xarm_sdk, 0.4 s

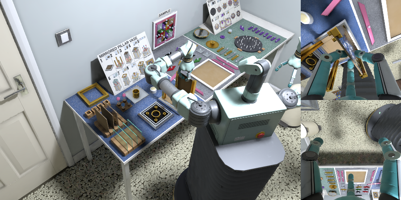R 304 -452 254, 0 0 -100, 0 100 0, 142, tips 0 -82 147, 71 41 147, -71 41 147. L 528 107 144, 3 -4 -100, 56 -83 5, 19, tips 0 19 146, 14 -8 146, -14 -9 146. Base. Camera -705 610 1329, 67 -15 -73, -21 -98 1
right.set_servo_cartesian([303.7, -451.7, 254.1, 180.0, -0.1, 180.0])
right.set_gripper_position(850)
right.move_thumb(0.0, -81.9, 146.7)
right.move_index(70.7, 40.8, 146.7)
right.move_middle(-70.7, 40.8, 146.7)
left.set_servo_cartesian([528.3, 107.2, 143.8, 177.1, 0.1, 33.8])
left.set_gripper_position(111)
left.move_thumb(0.0, 19.1, 146.1)
left.move_index(13.9, -8.2, 145.6)
left.move_middle(-14.0, -9.1, 145.8)
base.move(0.0, 0.0, 0.0)

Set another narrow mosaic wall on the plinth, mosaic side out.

right.set_servo_cartesian([303.6, -451.5, 254.3, 180.0, -0.1, 180.0])
right.move_thumb(0.0, -81.8, 146.7)
right.move_middle(-70.7, 40.8, 146.8)
left.set_servo_cartesian([527.4, 106.6, 161.6, 177.0, 0.1, 33.8])
left.set_gripper_position(129)
left.move_thumb(0.0, 19.2, 146.2)
left.move_index(16.6, -9.5, 146.8)
left.move_middle(-15.8, -9.6, 146.4)
base.move(0.0, -0.1, 0.0)
